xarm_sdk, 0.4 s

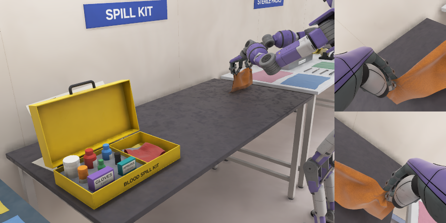R 633 -110 150, 6 0 -100, 100 3 6, 0, tips 16 46 121, 25 57 125, 6 50 122, -10 43 56. L 629 75 143, 5 0 -100, -100 -3 -5, 0, tips 17 -45 121, 24 -57 125, 6 -54 124, -10 -43 55. Base. Camera -469 1860 649, 66 -67 -35, -72 -69 -4
right.set_servo_cartesian([633.0, -110.2, 150.2, 176.5, -0.1, 91.8])
right.set_gripper_position(0)
right.move_thumb(16.2, 46.5, 121.4)
right.move_index(25.0, 56.8, 125.2)
right.move_middle(6.0, 50.4, 122.1)
right.move_ring(-10.0, 43.5, 56.3)
left.set_servo_cartesian([628.7, 75.5, 143.5, -177.0, 0.2, -88.4])
left.set_gripper_position(0)
left.move_thumb(17.3, -44.9, 121.3)
left.move_index(24.4, -56.8, 124.9)
left.move_middle(6.4, -54.5, 123.6)
left.move_ring(-10.1, -43.0, 55.4)
base.move(0.0, 0.0, 0.0)

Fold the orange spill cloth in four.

right.set_servo_cartesian([620.7, -110.5, 161.9, 176.1, -0.1, 90.9])
right.move_thumb(18.1, 66.6, 110.9)
right.move_index(21.1, 42.2, 119.2)
right.move_middle(5.4, 43.7, 118.2)
right.move_ring(-10.0, 43.5, 56.2)
left.set_servo_cartesian([616.2, 74.5, 158.0, -176.7, 0.1, -88.7])
left.move_thumb(18.2, -64.8, 111.3)
left.move_index(21.4, -43.8, 119.6)
left.move_middle(5.2, -44.9, 118.1)
left.move_ring(-10.1, -43.0, 55.3)
base.move(0.0, 0.1, 0.0)
